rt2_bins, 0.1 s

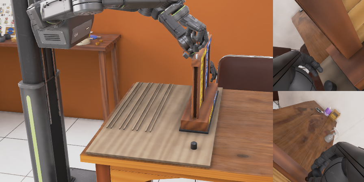R 633 -142 1102, 2 1 -100, 100 1 2, 13, tips 12 24 105, 20 48 106, 5 52 105, -9 36 47, -18 35 43. L 622 270 826, -1 0 -100, -100 -1 1, 40, tips 12 -13 105, 20 -65 105, 5 -65 105, -8 -34 56, -18 -33 50. Base. Camera 828 -1475 1479, -28 88 -38, 96 29 -3

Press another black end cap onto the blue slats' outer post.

0 129 127 126 129 128 128 255 128 128 128 128 128 128 128 128 128 128 128 128 128 128 128 128 128 124 128 128 128 154 128 127 128 128 129 128 128 129 128 128 128 128 128 128 128 128 128 128
